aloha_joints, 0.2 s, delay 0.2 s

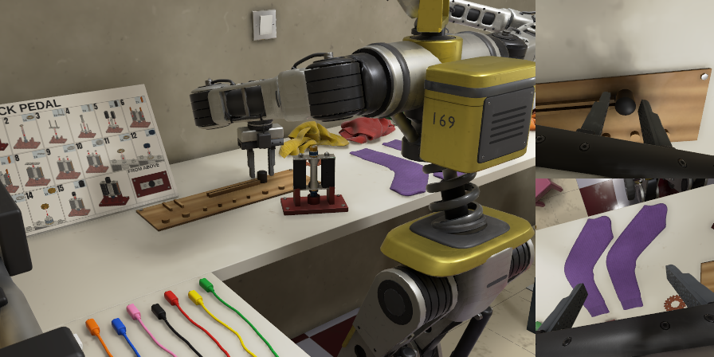R joints 101 78 -79 132 -73 105 -124, 299 -291 1052, 0 0 -100, 0 100 0, 110. L joints 76 17 -88 72 78 -84 -143, 509 66 854, 0 0 -100, -32 -95 0, 40. Torso joints 410. Base. Camera -619 805 1347, 78 -52 -36, -57 -82 -3
[1.334, 0.301, -1.540, 1.265, 1.368, -1.466, -2.493, 0.37, 1.756, 1.365, -1.371, 2.298, -1.282, 1.826, -2.167, 1.00, 0.410, 0.000, 0.000, 0.000]

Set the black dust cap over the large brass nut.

[1.328, 0.298, -1.542, 1.260, 1.363, -1.461, -2.495, 0.00, 1.756, 1.366, -1.371, 2.298, -1.282, 1.826, -2.168, 1.00, 0.410, 0.000, 0.000, 0.000]
